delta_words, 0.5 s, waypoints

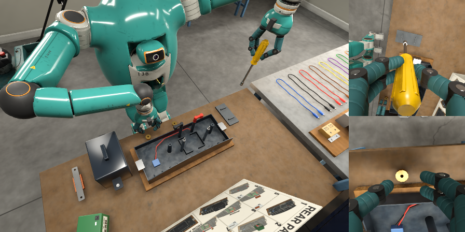R -74 671 376, 2 100 2, 89 -3 46, 36, tips 0 -27 146, 12 26 146, -12 26 147. L 331 378 535, 0 100 0, 61 0 -79, 13, tips 0 16 145, 12 -12 145, -12 -16 146. Base. Camera 742, 5 83 55, 100 -6 0

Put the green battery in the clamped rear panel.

R left 7 up 48 near 16 cw 2 open 25t500484500i500516500m500517500 L right 0 close 13t500481491i500512495m500519492 B500500500
